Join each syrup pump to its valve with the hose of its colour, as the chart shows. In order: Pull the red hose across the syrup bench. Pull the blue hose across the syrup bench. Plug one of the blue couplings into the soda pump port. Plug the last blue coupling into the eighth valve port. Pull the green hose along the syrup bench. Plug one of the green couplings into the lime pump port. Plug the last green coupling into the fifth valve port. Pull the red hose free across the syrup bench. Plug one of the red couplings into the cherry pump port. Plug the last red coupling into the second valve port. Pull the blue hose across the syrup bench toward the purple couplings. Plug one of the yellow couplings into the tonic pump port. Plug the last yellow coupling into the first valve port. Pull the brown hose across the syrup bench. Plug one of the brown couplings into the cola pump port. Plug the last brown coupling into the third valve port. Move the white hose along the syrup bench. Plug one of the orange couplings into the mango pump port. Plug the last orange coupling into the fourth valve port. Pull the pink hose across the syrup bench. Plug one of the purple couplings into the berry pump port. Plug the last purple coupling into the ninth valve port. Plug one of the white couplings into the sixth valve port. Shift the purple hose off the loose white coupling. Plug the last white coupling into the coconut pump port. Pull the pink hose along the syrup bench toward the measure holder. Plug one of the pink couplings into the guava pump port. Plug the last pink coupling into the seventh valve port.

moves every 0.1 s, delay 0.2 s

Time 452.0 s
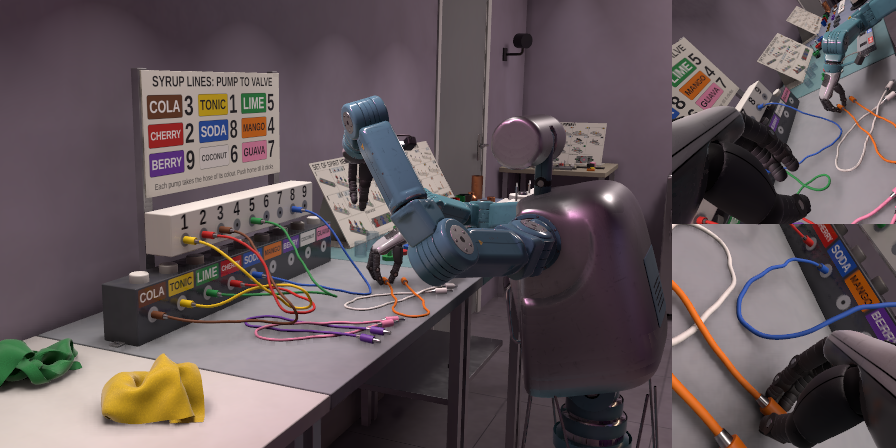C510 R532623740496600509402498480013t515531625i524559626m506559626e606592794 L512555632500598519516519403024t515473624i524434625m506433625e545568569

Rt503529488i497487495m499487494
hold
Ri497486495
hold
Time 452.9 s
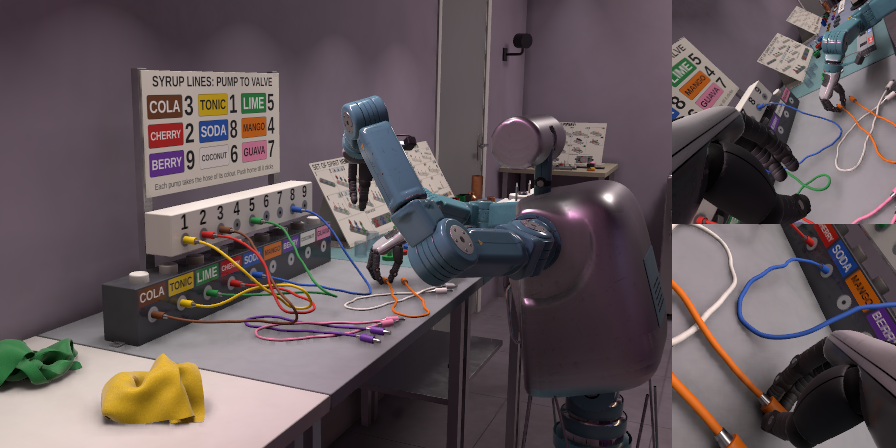C510 R532620740497599510402499478010t515534624i523559625m506559625e604589794 L512555632500598519516519403024t515473624i524434625m506433625e545568569

R498465489502484497500
R499471490502483498500
R499478494503483498500
R499484498503484498500
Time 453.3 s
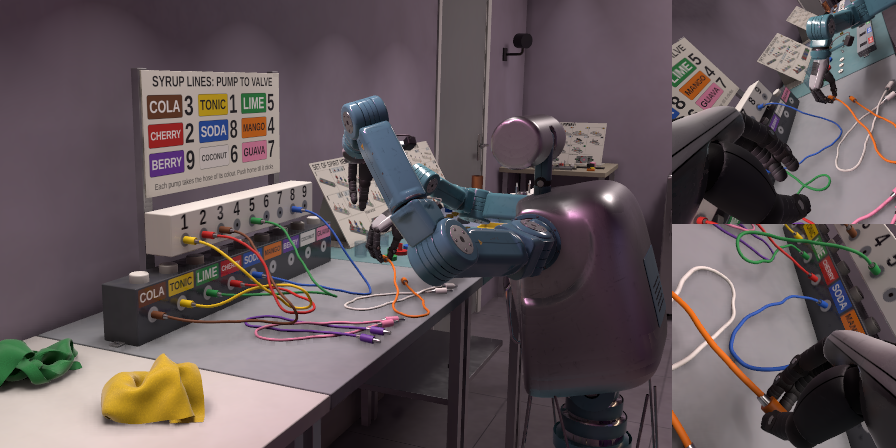C510 R532604736498599511409503458010t515534624i523559625m506559625e600581791 L512555632500598519516519403024t515473624i524434625m506433625e545568569

R498490500502486498500
R498494502502488499500
R498497502501493500500
hold
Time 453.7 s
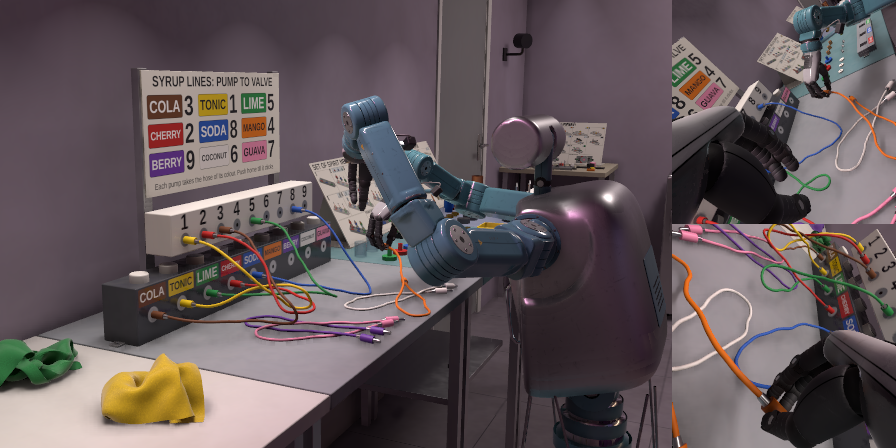C510 R531598735497599515421507439010t515534624i523559625m506559625e598578789 L512555632500598519516519403024t515473624i524434625m506433625e545568569

R500501500
hold
hold
B504506500
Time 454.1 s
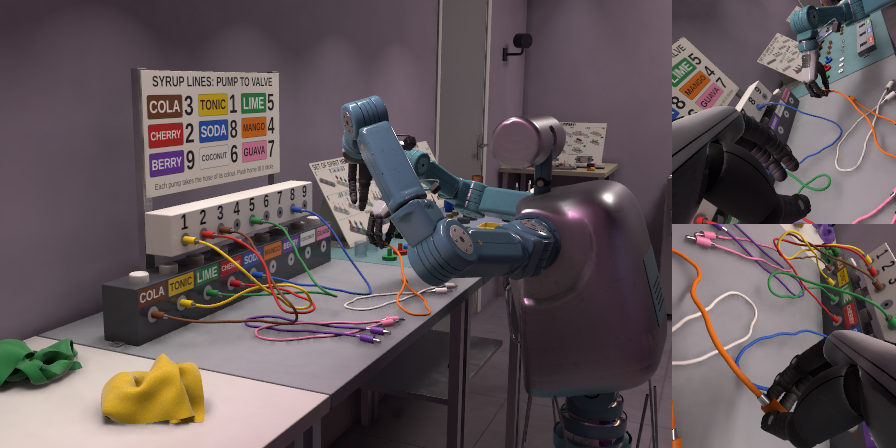C510 R531598735496599515423507436010t515534624i523559625m506559625e597578789 L512555632500598519516519403024t515473624i524434625m506433625e545568569

B511517500
B519528500
B525538501
B529545501
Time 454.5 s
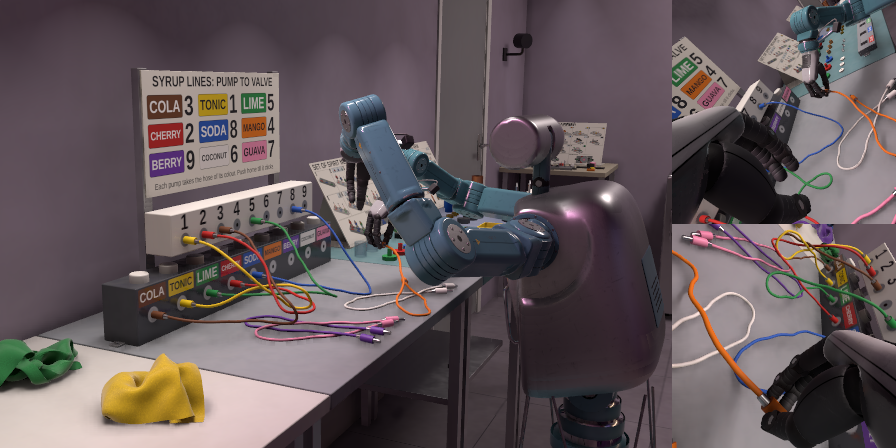C510 R526598733496599515423507436010t515534624i523559625m506559625e591578785 L508555629500598519516519403024t515473624i524434625m506433625e538568565

B532549501
B533549500
B532547500
B528542501
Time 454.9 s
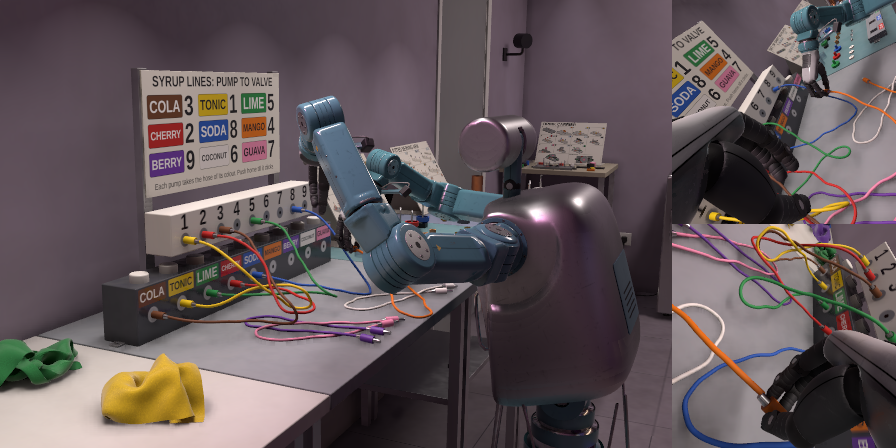C510 R505598720496599515423507436010t515534624i523559625m506559625e568578773 L486555616500598519516519403024t515473624i524434625m506433625e517568552

B522535501
B516525500
B509513500
hold
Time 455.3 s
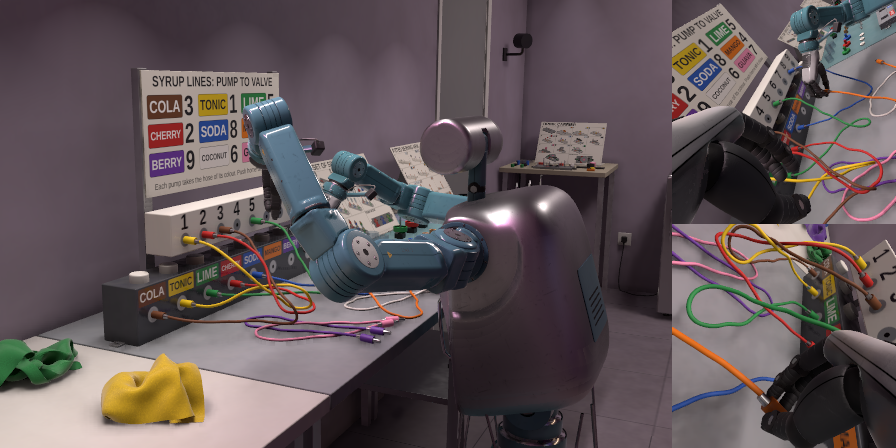C510 R486598709496599515424507436010t515534624i523559625m506559625e552578763 L468555606500598520516519403024t515473624i524434625m506433625e500568543

L502499501
hold
hold
hold
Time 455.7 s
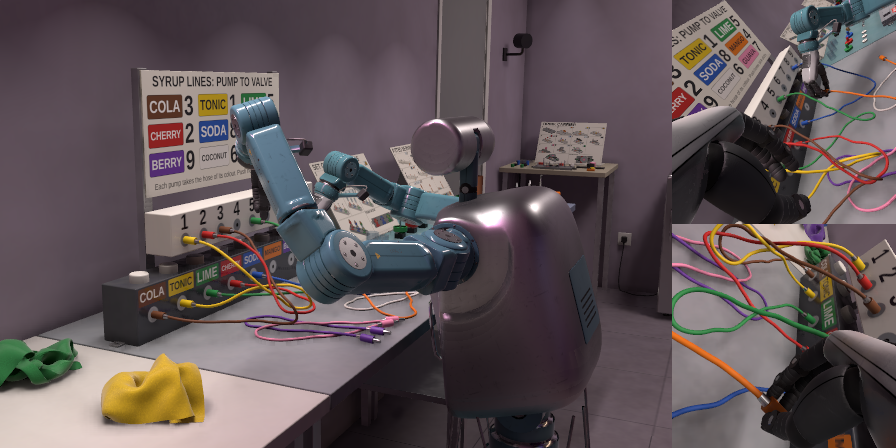C510 R484598709496599515424507436010t515534624i523559625m506559625e551578763 L466555605500598519516519403024t515473624i524434625m506433625e500568542

hold
R498501503501495500500
R495502507502489499500
R491507513503484499500
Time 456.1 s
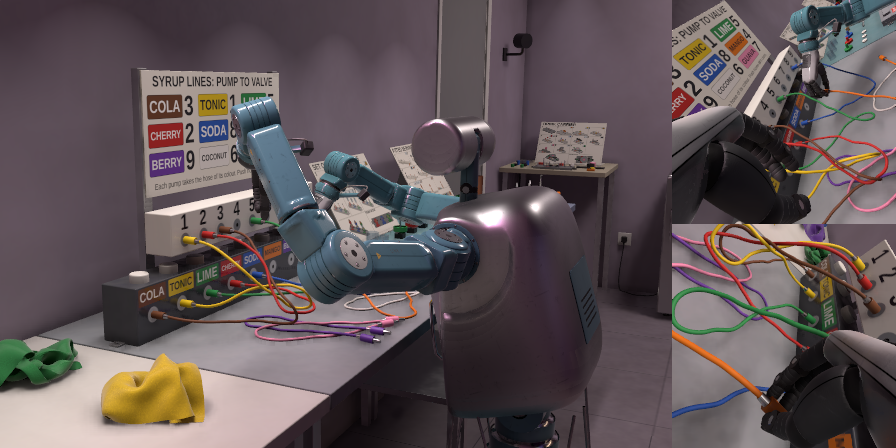C510 R484598709496599515424507435010t515534624i523559625m506559625e551578763 L466555605500598519516519403024t515473624i524434625m506433625e500568542

R488512518503483499500
R483517522503483499500
R479519523503485500500
R478517521503488500500
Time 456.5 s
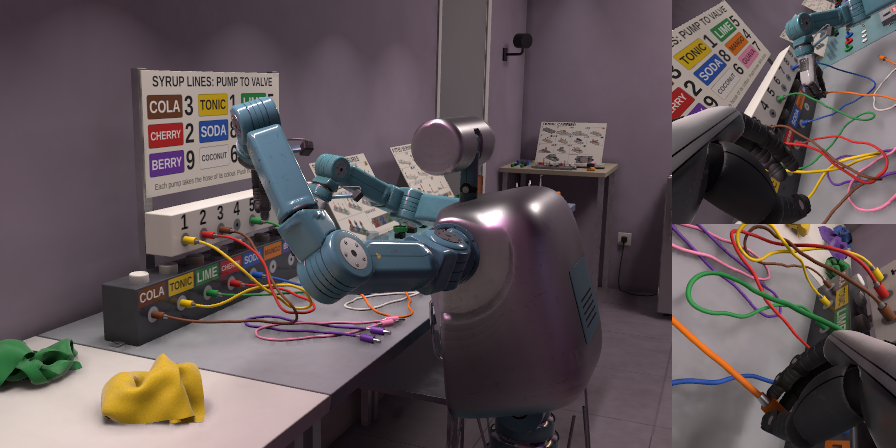C510 R480602715494598518441511420010t515534624i523559625m506559625e549581761 L466555605500598519516519403024t515473624i524434625m506433625e499568542

R480512516502491500500
R488506509501495500500
hold
hold
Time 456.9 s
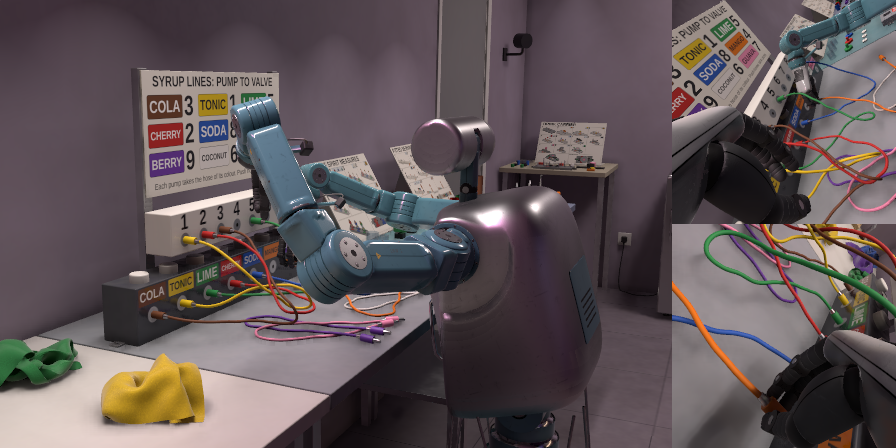C510 R471608723491598520455514412010t515534624i523559625m506559625e546582757 L466555605500598519516519403024t515473624i524434625m506433625e499568542

hold
R499506507501500502500
R497511513502499503500
R495510513
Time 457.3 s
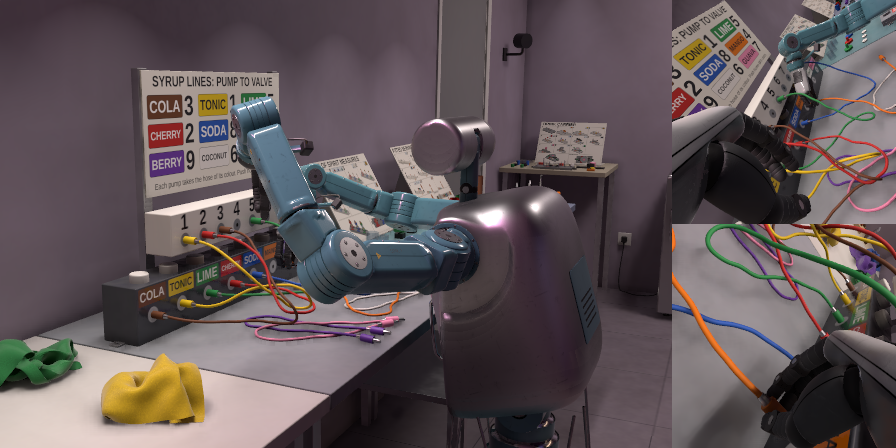C510 R470608723490598520455514412010t515534624i523559625m506559625e546582758 L466555605500598519516519403024t515473624i524434625m506433625e499568542

R493505509
R494502504
R495501502t502526489
R495500502
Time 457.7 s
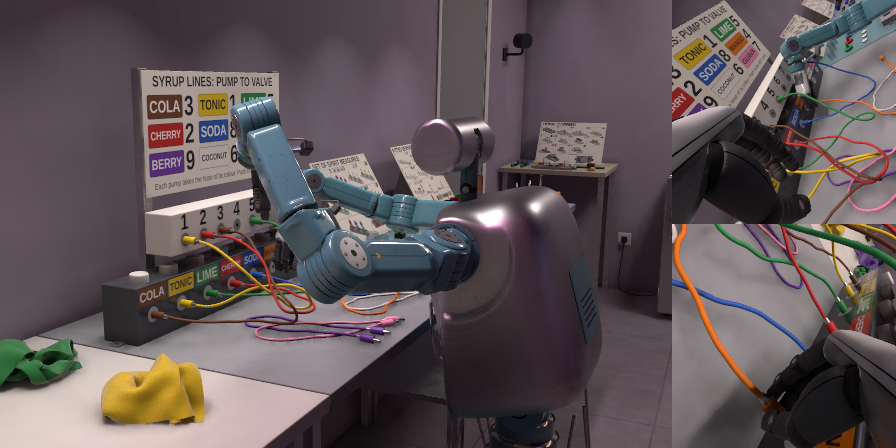C510 R468612728488597521456514412010t515534624i523559625m506559625e546584758 L466555605500598519516519403024t515473624i524434625m506433625e499568542

R496500502
hold
R499499501
hold
